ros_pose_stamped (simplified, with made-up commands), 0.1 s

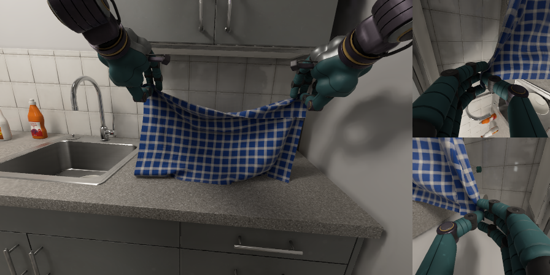R 869 -642 1241, 89 0 -45, 45 0 89, 0, tips 0 -7 229, 37 1 230, 0 19 236, -37 0 230. L 867 -82 1247, 91 0 -42, -42 0 -91, 0, tips 0 15 231, 37 5 230, 0 -12 236, -37 2 230. Camera 183 -341 1271, 95 6 -29, 7 -100 4
right_pose: {position: {x: 0.8687, y: -0.6425, z: 1.2411}, orientation: {x: 0.601, y: 0.604, z: 0.371, w: 0.370}}
right_gripper: {position: 0.0000}
right_thumb: {thumb_x: 0.0000, thumb_y: -0.0072, thumb_z: 0.2289}
right_index: {index_x: 0.0368, index_y: 0.0008, index_z: 0.2299}
right_middle: {middle_x: 0.0000, middle_y: 0.0193, middle_z: 0.2364}
right_ring: {ring_x: -0.0368, ring_y: 0.0002, ring_z: 0.2296}
left_pose: {position: {x: 0.8670, y: -0.0823, z: 1.2467}, orientation: {x: -0.598, y: 0.596, z: -0.380, w: 0.378}}
left_gripper: {position: 0.0000}
left_thumb: {thumb_x: 0.0000, thumb_y: 0.0149, thumb_z: 0.2306}
left_index: {index_x: 0.0368, index_y: 0.0050, index_z: 0.2299}
left_middle: {middle_x: 0.0000, middle_y: -0.0117, middle_z: 0.2363}
left_ring: {ring_x: -0.0368, ring_y: 0.0016, ring_z: 0.2300}

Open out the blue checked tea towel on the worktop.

right_pose: {position: {x: 0.8919, y: -0.6415, z: 1.2686}, orientation: {x: 0.570, y: 0.576, z: 0.418, w: 0.410}}
right_thumb: {thumb_x: 0.0000, thumb_y: 0.0064, thumb_z: 0.2220}
right_index: {index_x: 0.0369, index_y: 0.0011, index_z: 0.2300}
right_middle: {middle_x: 0.0000, middle_y: 0.0003, middle_z: 0.2294}
right_ring: {ring_x: -0.0369, ring_y: 0.0002, ring_z: 0.2295}
left_pose: {position: {x: 0.8908, y: -0.0796, z: 1.2735}, orientation: {x: -0.572, y: 0.571, z: -0.417, w: 0.416}}
left_thumb: {thumb_x: 0.0000, thumb_y: -0.0018, thumb_z: 0.2219}
left_index: {index_x: 0.0369, index_y: 0.0056, index_z: 0.2299}
left_middle: {middle_x: 0.0000, middle_y: 0.0046, middle_z: 0.2297}
left_ring: {ring_x: -0.0369, ring_y: 0.0010, ring_z: 0.2299}
